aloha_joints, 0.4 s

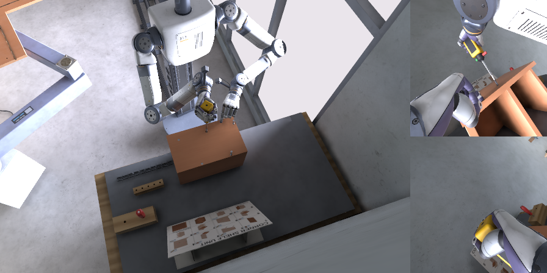R joints 42 15 -44 124 -47 -89 131, 585 -118 436, 97 24 8, 23 -96 17, 0, tips 24 50 100, 19 49 118, 6 30 85, -8 26 86, -22 38 100. L joints 46 41 -70 122 -16 -27 76, 514 -35 224, 50 -61 -61, -46 41 -79, 0, tips 21 -44 80, 17 -51 125, 6 -44 74, -10 -40 66, -23 -38 59. Torso joints 773. Base. Camera 1052 -410 1412, -38 20 -90, 46 89 0
[0.802, 0.716, -1.216, 2.121, -0.280, -0.465, 1.328, 0.00, 0.021, -0.044, 0.080, 0.017, -0.051, 0.125, 0.006, -0.044, 0.074, -0.010, -0.040, 0.066, -0.023, -0.038, 0.059, 0.730, 0.257, -0.775, 2.162, -0.816, -1.559, 2.284, 0.00, 0.024, 0.050, 0.100, 0.019, 0.049, 0.118, 0.006, 0.030, 0.085, -0.008, 0.026, 0.086, -0.022, 0.038, 0.100, 0.773, 0.000, 0.000, 0.000]

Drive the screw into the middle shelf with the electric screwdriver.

[0.810, 0.709, -1.224, 2.106, -0.271, -0.463, 1.325, 0.00, 0.021, -0.045, 0.080, 0.016, -0.052, 0.125, 0.006, -0.044, 0.074, -0.010, -0.041, 0.067, -0.022, -0.039, 0.060, 0.713, 0.265, -0.785, 2.146, -0.842, -1.554, 2.311, 0.00, 0.026, 0.077, 0.079, 0.020, 0.035, 0.111, 0.006, 0.029, 0.076, -0.007, 0.020, 0.073, -0.019, 0.034, 0.097, 0.772, 0.000, 0.000, 0.000]
